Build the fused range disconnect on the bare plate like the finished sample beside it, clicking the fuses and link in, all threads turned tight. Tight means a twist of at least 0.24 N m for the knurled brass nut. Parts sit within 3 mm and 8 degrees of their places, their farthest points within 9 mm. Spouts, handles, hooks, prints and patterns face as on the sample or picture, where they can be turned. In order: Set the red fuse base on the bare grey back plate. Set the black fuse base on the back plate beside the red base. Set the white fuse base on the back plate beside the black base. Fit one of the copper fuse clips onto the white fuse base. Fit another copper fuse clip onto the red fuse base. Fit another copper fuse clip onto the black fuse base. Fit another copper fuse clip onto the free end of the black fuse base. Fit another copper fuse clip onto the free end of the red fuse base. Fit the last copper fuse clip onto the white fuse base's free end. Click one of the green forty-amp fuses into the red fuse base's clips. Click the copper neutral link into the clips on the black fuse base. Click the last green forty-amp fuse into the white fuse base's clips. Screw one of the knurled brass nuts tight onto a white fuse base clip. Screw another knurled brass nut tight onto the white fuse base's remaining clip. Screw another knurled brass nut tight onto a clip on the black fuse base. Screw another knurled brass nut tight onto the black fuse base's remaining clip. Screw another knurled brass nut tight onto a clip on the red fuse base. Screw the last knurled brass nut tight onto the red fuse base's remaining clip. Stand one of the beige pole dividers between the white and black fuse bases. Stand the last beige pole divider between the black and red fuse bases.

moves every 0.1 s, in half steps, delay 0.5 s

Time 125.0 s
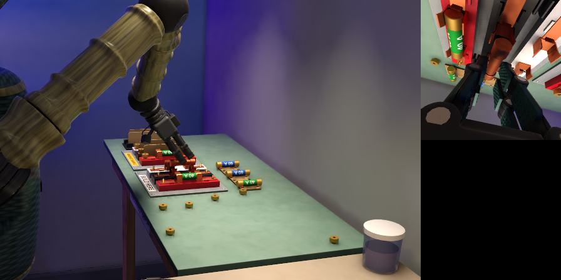C515 R481636695555582518469500595020e472517591

R498510501
R500510500
R499510498
R499510498e507508502
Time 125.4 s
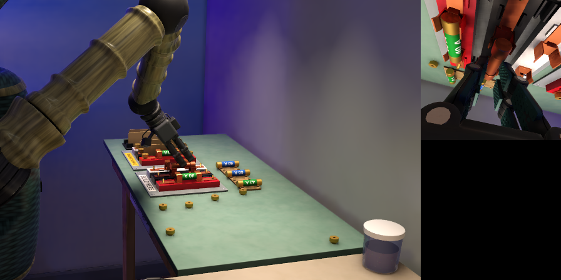C515 R481638694555582518469500595020e472518592

R500508500
R500508500
R500514500
R498518501
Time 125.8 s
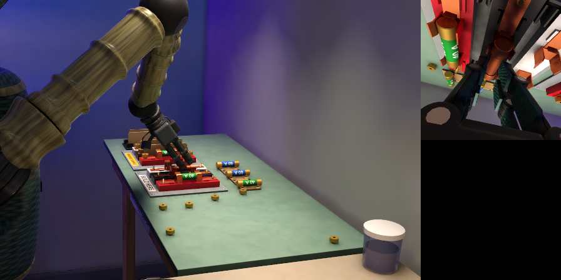C515 R481640695554582518469500595020e472519593

R498524501
R500528500
R500532500
R500538500
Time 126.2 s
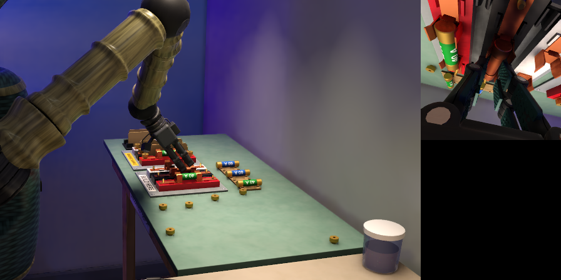C515 R481641694555582518469500595020e473520593

R501502502
hold
hold
hold
